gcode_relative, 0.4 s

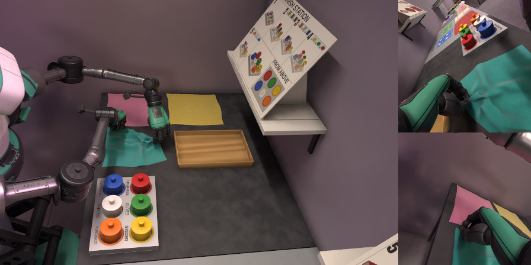R 373 374 794, -9 19 -98, 24 96 16, 0, tips 16 51 123, 21 59 126, 5 40 121, -12 44 120, -28 49 109. L 556 274 815, 1 1 -100, -26 96 0, 0, tips 16 -45 122, 21 -58 126, 4 -55 124, -12 -51 122, -28 -53 109. Base. Camera 538 -733 1694, 15 76 -64, 99 -11 10

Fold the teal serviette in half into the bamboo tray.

T1 G91 G1 X0.0 Y-3.3 Z14.2
T2 G91 G1 X0.0 Y0.0 Z0.0 A0.0 B0.0 C0.0 S0.2
